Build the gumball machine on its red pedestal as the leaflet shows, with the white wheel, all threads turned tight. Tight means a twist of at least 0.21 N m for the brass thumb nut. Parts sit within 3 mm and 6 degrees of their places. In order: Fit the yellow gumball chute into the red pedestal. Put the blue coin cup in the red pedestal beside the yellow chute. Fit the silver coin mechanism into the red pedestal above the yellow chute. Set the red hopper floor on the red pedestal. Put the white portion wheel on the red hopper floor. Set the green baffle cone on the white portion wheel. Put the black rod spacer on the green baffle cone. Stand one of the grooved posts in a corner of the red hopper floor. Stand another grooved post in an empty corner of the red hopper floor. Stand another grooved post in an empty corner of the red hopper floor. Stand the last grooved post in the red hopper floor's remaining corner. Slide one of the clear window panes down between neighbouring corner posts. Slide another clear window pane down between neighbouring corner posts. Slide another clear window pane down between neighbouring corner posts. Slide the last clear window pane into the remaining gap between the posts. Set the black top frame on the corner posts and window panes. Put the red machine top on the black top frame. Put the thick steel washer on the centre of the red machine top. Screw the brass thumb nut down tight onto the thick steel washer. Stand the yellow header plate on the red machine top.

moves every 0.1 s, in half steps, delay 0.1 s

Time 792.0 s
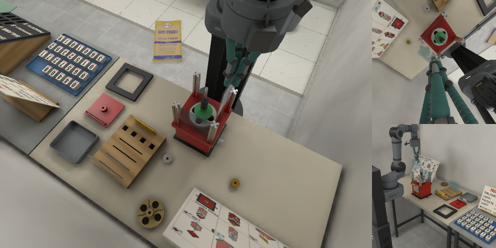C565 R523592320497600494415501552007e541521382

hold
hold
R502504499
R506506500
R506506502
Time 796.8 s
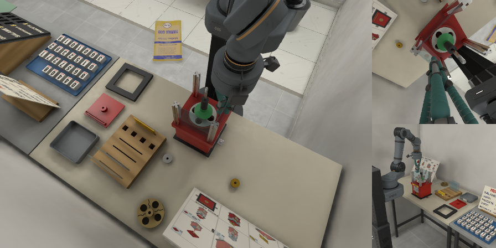C565 R523624319500600500414500552007e538523369

hold
hold
R499496498
R499476498
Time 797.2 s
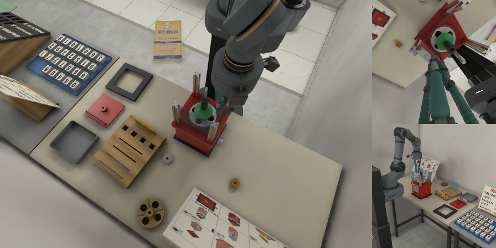C565 R523625319501600501415500552018e538523368

R498452499500502500507
R488438499500516500500
R471436494499534502500
R438458484499550502500
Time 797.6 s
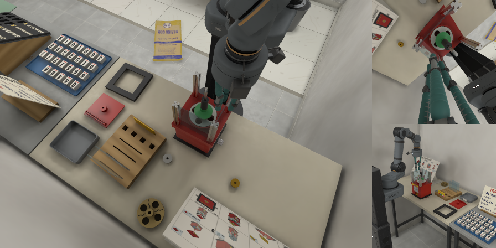C565 R521614319501600500419500559025e538522372

R409484476500562500500
R396506472500568500500
R393520474498566501500
R397528475497566503500
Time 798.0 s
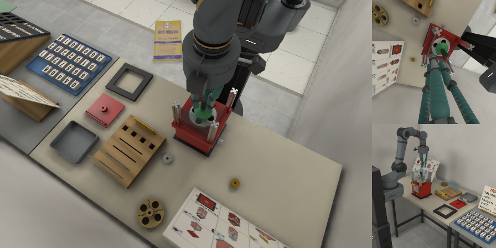C565 R501611314501600500454500589025e527525364

R399534475497566503500
R397538473497566503500
R397540473497566503500
R399542475497566503500
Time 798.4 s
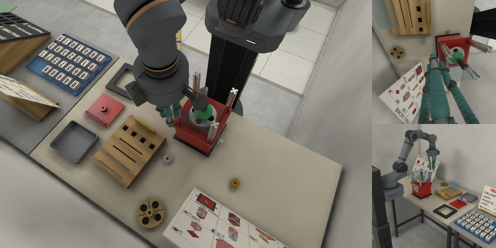C565 R479619308500600499503501600025e512533354

R401544476495566503500
R401544474495564503500
R401546474495556503500
R403550475496534501500
